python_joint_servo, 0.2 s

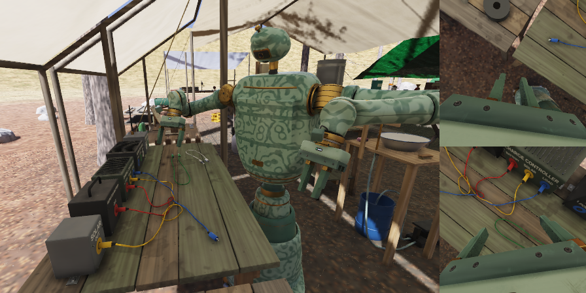R joints 23 72 -9 137 105 -107 68, 396 -323 181, 37 11 -92, 24 -97 -2, 110. L joints 119 86 -116 137 97 -80 63, 396 325 177, 39 -10 -92, -25 -97 0, 31. Torso joints 339. Base. Camera 918 512 447, -69 -67 -29, -70 72 -1
right.servo_j([0.393, 1.249, -0.153, 2.385, 1.835, -1.876, 1.188])
right.gripper.move(0.110)
left.servo_j([2.077, 1.502, -2.016, 2.397, 1.687, -1.404, 1.096])
left.gripper.move(0.031)
torso.move(0.339)
base.move(0.000, 0.000, 0.000)

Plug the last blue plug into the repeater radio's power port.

right.servo_j([0.575, 1.110, -0.343, 2.367, 1.829, -1.982, 1.203])
right.gripper.move(0.099)
left.servo_j([2.076, 1.501, -2.016, 2.396, 1.687, -1.403, 1.095])
base.move(0.000, 0.000, 0.001)
